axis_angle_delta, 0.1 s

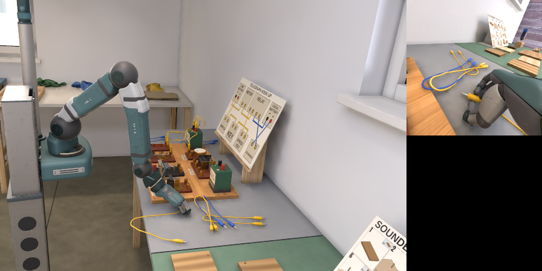R 465 -285 -3, 50 13 -85, 29 -96 2, 12, tips 18 28 106, 18 66 108, 7 43 74. Base. Camera -1 -1443 755, 39 86 -33, 92 -39 7

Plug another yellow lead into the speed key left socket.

position: 0.0 0.0 0.0; rotation: -0.73 0.32 -0.61 0.1; gripper: 0.6; thumb: 0.0 0.4 0.1; index: 0.0 -0.5 0.0; middle: 0.0 0.0 0.0
base: 0.0 0.0 0.0
